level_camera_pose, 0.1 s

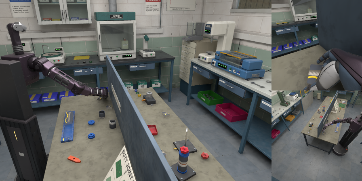R -348 786 1646, -62 71 35, 49 0 87, 45, tips 13 0 105, 13 79 106, 5 37 62, -9 34 56, -18 32 50. Base. Camera 812, 0 40 92, 100 1 0
R413697661438571535549500587045t500500500i500500500m500500500r500500500l500500500 B500500500

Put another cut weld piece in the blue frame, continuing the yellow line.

R413698662439571535549500587041t500504500i500498500
